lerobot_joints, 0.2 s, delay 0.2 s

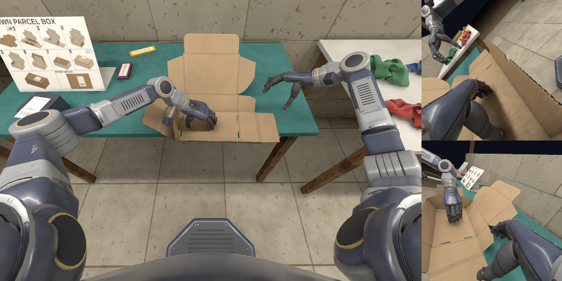R joints 48 64 -57 57 99 -79 -42, 583 -248 904, -11 40 -91, 70 68 21, 85, tips 15 -4 125, 21 96 125, 4 97 125, -13 98 122, -28 97 106. L joints 30 71 -94 70 104 -54 -64, 529 43 796, 11 -2 -99, 3 100 -1, 85, tips 15 4 124, 21 -96 126, 4 -97 125, -12 -98 122, -28 -97 106. Torso joints 521. Base. Head 0 58. Camera 100 0 1368, 53 0 -85, 0 -100 0
{"right_j1.pos": 48.3, "right_j2.pos": 63.8, "right_j3.pos": -56.9, "right_j4.pos": 57.3, "right_j5.pos": 98.7, "right_j6.pos": -79.0, "right_j7.pos": -41.9, "right_grip.pos": 89, "right_thumb_x.pos": 14.8, "right_thumb_y.pos": -3.7, "right_thumb_z.pos": 124.6, "right_index_x.pos": 21.4, "right_index_y.pos": 96.3, "right_index_z.pos": 125.5, "right_middle_x.pos": 4.2, "right_middle_y.pos": 96.5, "right_middle_z.pos": 125.1, "right_ring_x.pos": -12.6, "right_ring_y.pos": 97.7, "right_ring_z.pos": 121.7, "right_little_x.pos": -27.5, "right_little_y.pos": 97.5, "right_little_z.pos": 105.9, "left_j1.pos": 30.3, "left_j2.pos": 71.4, "left_j3.pos": -93.8, "left_j4.pos": 69.9, "left_j5.pos": 104.4, "left_j6.pos": -54.1, "left_j7.pos": -64.4, "left_grip.pos": 88, "left_thumb_x.pos": 15.1, "left_thumb_y.pos": 3.7, "left_thumb_z.pos": 123.9, "left_index_x.pos": 21.2, "left_index_y.pos": -95.9, "left_index_z.pos": 125.7, "left_middle_x.pos": 4.4, "left_middle_y.pos": -96.6, "left_middle_z.pos": 125.3, "left_ring_x.pos": -12.1, "left_ring_y.pos": -97.7, "left_ring_z.pos": 121.7, "left_little_x.pos": -28.1, "left_little_y.pos": -97.0, "left_little_z.pos": 106.2, "t1.pos": 521.3, "forward.pos": 0.0, "left.pos": 0.0, "turn_left.pos": 0.0, "pan.pos": 0.0, "tilt.pos": 57.9}

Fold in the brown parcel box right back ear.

{"right_j1.pos": 48.1, "right_j2.pos": 63.9, "right_j3.pos": -56.9, "right_j4.pos": 57.0, "right_j5.pos": 98.7, "right_j6.pos": -79.1, "right_j7.pos": -41.9, "right_grip.pos": 49, "right_thumb_x.pos": 69.8, "right_thumb_y.pos": 87.1, "right_thumb_z.pos": 85.3, "right_index_x.pos": 26.5, "right_index_y.pos": 138.6, "right_index_z.pos": 101.6, "right_middle_x.pos": 4.2, "right_middle_y.pos": 143.3, "right_middle_z.pos": 111.3, "right_ring_x.pos": -16.2, "right_ring_y.pos": 135.9, "right_ring_z.pos": 105.6, "right_little_x.pos": -36.7, "right_little_y.pos": 115.4, "right_little_z.pos": 93.5, "left_j1.pos": 29.8, "left_j2.pos": 70.7, "left_j3.pos": -94.6, "left_j4.pos": 69.0, "left_j5.pos": 103.8, "left_j6.pos": -53.6, "left_j7.pos": -64.7, "left_grip.pos": 88, "left_thumb_x.pos": 15.1, "left_thumb_y.pos": 0.8, "left_thumb_z.pos": 124.9, "left_index_x.pos": 21.3, "left_index_y.pos": -100.7, "left_index_z.pos": 123.8, "left_middle_x.pos": 4.4, "left_middle_y.pos": -96.7, "left_middle_z.pos": 125.3, "left_ring_x.pos": -12.2, "left_ring_y.pos": -97.5, "left_ring_z.pos": 121.7, "left_little_x.pos": -28.2, "left_little_y.pos": -97.7, "left_little_z.pos": 106.2, "t1.pos": 520.5, "forward.pos": 0.0, "left.pos": 0.0, "turn_left.pos": 0.0, "pan.pos": -0.1, "tilt.pos": 57.9}
